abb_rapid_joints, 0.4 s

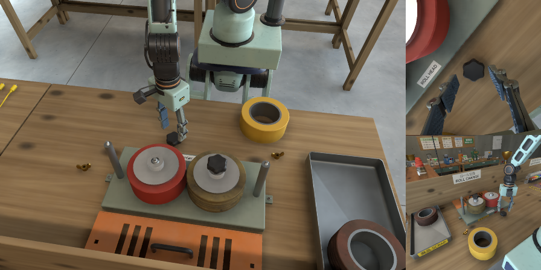R joints 54 30 35 130 -36 29 -136, 365 -137 71, 1 0 -100, -56 -83 0, 61. Torso joints 388. Base. Camera 909 30 729, -63 -9 -77, -15 99 1
MoveAbsJ [53.7,29.8,35.5,130.3,-36.0,29.2,-135.6], vmax, fine, tool0;
g_MoveTo 61.5;
Set_torso [388.1];
Set_base [0.0,0.0,0.0];

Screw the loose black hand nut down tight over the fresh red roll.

MoveAbsJ [49.9,33.1,30.9,130.2,-40.2,25.6,-131.9], vmax, fine, tool0;
Set_base [0.0,0.1,0.0];
